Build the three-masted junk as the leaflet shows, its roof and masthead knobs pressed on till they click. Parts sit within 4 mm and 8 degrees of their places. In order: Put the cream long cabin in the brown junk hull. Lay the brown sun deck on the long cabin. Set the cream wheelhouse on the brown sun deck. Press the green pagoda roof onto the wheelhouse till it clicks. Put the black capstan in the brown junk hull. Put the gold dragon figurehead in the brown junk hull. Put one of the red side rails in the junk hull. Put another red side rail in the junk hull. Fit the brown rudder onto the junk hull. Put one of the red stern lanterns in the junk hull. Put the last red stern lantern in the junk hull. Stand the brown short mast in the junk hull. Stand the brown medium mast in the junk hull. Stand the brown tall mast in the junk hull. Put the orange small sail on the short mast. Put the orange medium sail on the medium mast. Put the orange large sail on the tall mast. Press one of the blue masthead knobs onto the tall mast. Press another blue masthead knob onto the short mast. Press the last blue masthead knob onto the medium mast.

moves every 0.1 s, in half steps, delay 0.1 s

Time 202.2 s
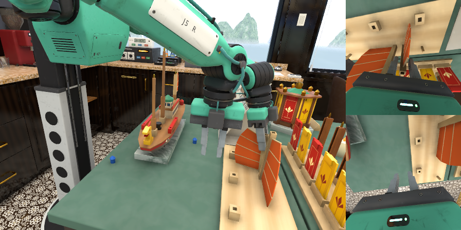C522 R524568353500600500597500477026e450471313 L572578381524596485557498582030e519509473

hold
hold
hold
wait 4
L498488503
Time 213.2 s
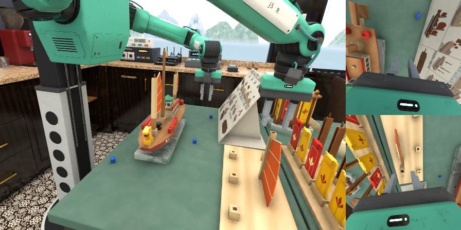C522 R569556371501600506404499526041e484466343 L540568468501600501597500476026e528503559

R497498501500500500500
R497498501
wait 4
L498498499
R497498498
hold
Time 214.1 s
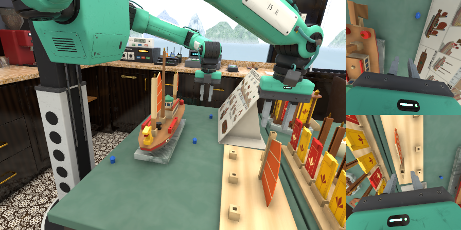C522 R569557371501600506403499526041e484466343 L540568468501600501597500476026e527504559

hold
hold
R497506498
R499518494
R499534494498502499500
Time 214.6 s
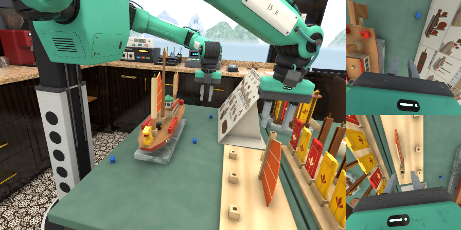C522 R569558370501600506403499526041e484467342 L540568468501600501597500477026e527504559

R499546497 L498500499
R497546501e513532513
R499538502e512526515
R499524502e509516513
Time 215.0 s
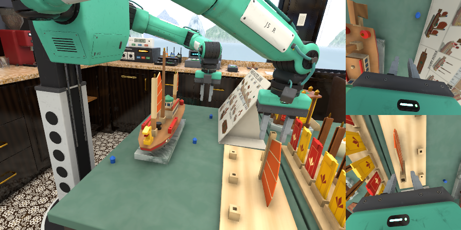C522 R569567369501600505404500527041e486472343 L540568467501600501597500477026e528504559

R497514501
R497504501
R497500501
R497498501500500500460
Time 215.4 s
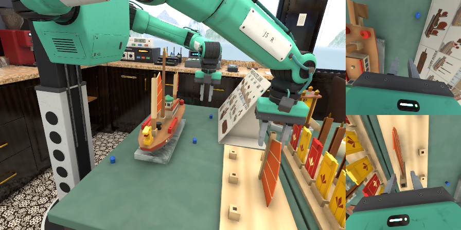C522 R569571369501600505404500527041e486474344 L540568468501600501597500476026e528504559

hold
hold
hold
hold
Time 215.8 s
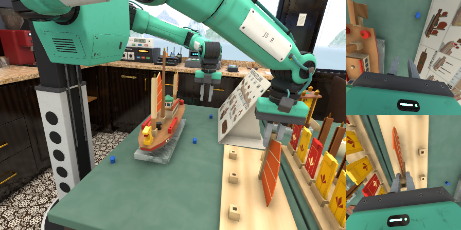C522 R569571369501600505404500527015e487474344 L540568468501600501597500477026e528504559

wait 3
R497488501
R497476501
R497464501
R497458501500498500500
R497444501500492500500
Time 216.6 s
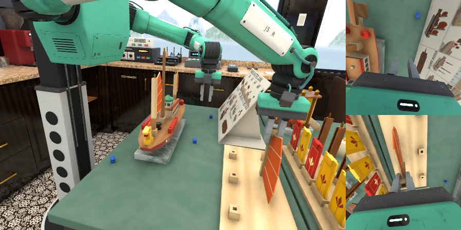C522 R569567369501600505404500527015e486471344 L540568467501600501597500476026e528504559

R493430503500482500500
R485410509500464500500e488456493
R476394516500448500500e484444492
R464386527498436499500
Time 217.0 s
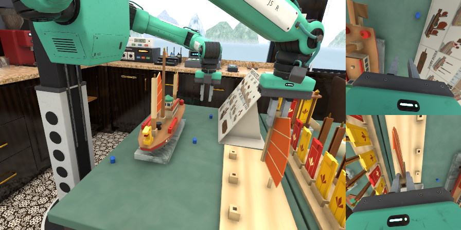C522 R568552370501600505401500512015e483464341 L540568467501600501597500477026e528504559

R456390534497430501500
R451396538499426502500
R447404540499422502500e476456492
R443412542499420502500e477456495
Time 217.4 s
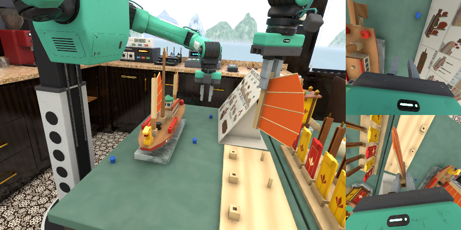C522 R560529377499600504407501462015e476452337 L540568468501600501597500477026e527504559

R441416546499422502500e479464496
R439420545500422500500e480470495 L497498501
R438426546498422499500e482474496
R437430548498422499500e485478498
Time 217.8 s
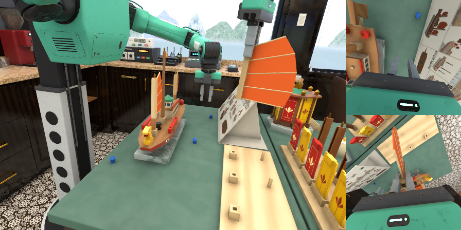C522 R548511386497600502444500417015e470443335 L540568468501600501597500476026e528504559

R437432548500420500500e486478500
R436434550500420500500e487478501
R434436553500422500500e491480504
R430438555500422500500e492482505
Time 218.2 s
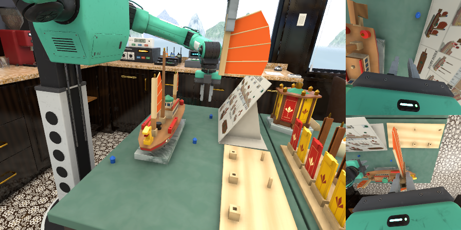C522 R535496396498600500500500400015e465437334 L540568467501600501597500477026e528504559

R429438557500422500500e494482506
R425440559500422500500e496482510
R421440562502422501500e500482512
R417444566502424501500e502482515
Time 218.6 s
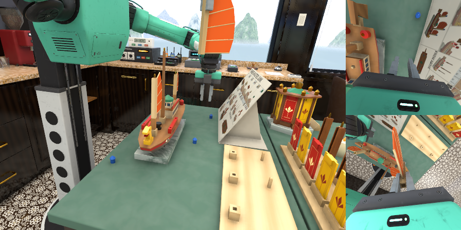C522 R520483408499600499555500416015e463432335 L540568467501600501597500477026e528504559

R414448569502428501500e506480520
R418458564500438500500
R426470558502448501500
R440488547502462501500
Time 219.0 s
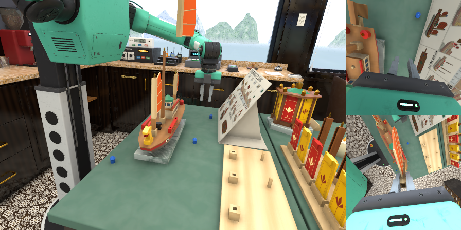C522 R503472422500600499590500456015e463427339 L540568468501600501597500477026e528504559

R456504534502474501500
R474514519502484501500
R490516508
R496510502500498500500
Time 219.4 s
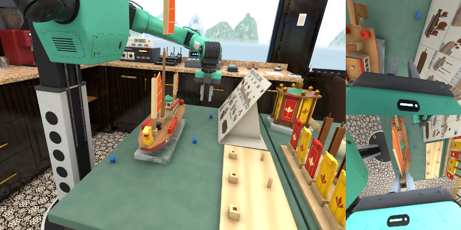C522 R493472430499600500597500476015e466427342 L540568468501600501597500477026e528504559

hold
hold
hold
hold
hold
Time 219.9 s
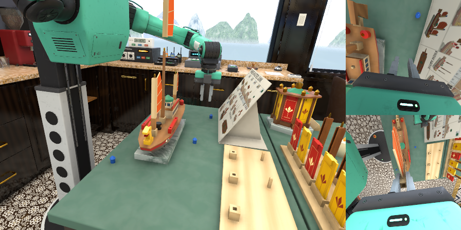C522 R493473430499600500597501477015e466428342 L540568468501600501597500476026e528504559

hold
R497506498e498502496
R496514495e497504493
R497522493501500498500
R495526492
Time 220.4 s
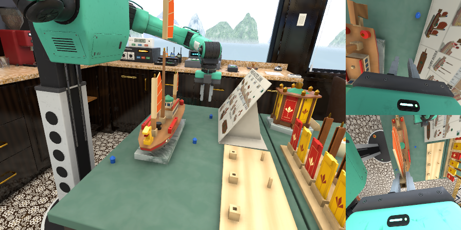C522 R493475429500600500597500477015e466428341 L540568468501600501597500477026e528504559

R496524491
R497520493
R498516496
R498514499
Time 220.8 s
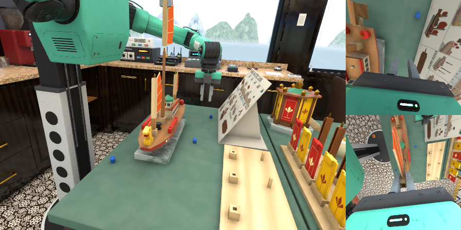C522 R493481428500600500597500477015e466431339 L540568467501600501597500477026e528504559

R497514501
R497514501
R496514500
R496514500502502501500
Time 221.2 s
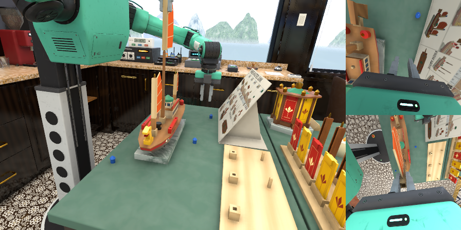C522 R493484428500600500597500477015e467432339 L540568468501600501597500477026e528504559

R497522501
R499530502500500500500
R499538502e509512501
R497544501
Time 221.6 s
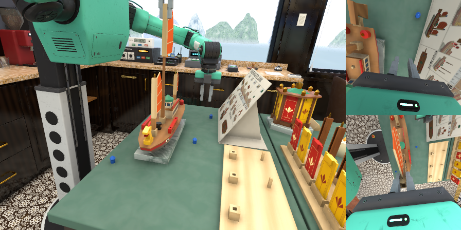C522 R493490428499600501597501477015e468435338 L540568467501600501597500477026e528504559

R497546501
R497548501
R497548501
R497546501
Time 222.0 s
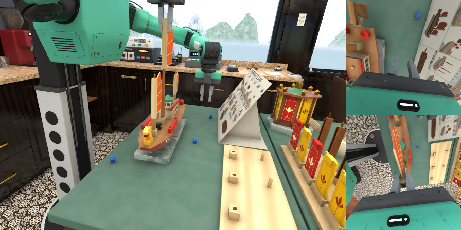C522 R493500428499600501597501477015e470439338 L540568468501600501597500477026e528504559

R497546501
R497546501e510520499
R497546501
R497546501
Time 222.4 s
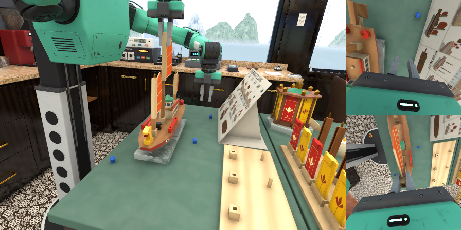C522 R493511428499600500597501477015e473443338 L540568467501600501597500476026e528504559

R497548501501500498500
R497546501
R497536501
R497526501
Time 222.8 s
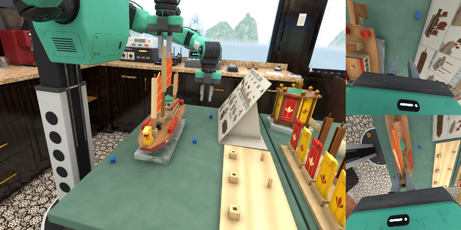C522 R492521428500600500597500477015e476449338 L540568467501600501597500476026e528504559

R497518501
R497512501
R499506502
hold
